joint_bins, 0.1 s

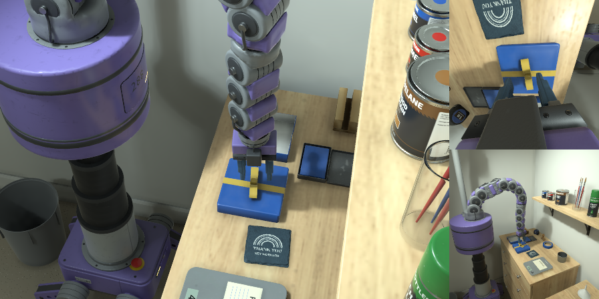R joints 3 23 7 29 23 -3 41, 451 -47 92, 7 1 -100, -98 -17 -7, 50. Torso joints 369. Camera 604 -936 1212, -16 63 -76, 97 25 0

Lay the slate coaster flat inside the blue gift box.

130 128 141 129 111 123 120 151 128
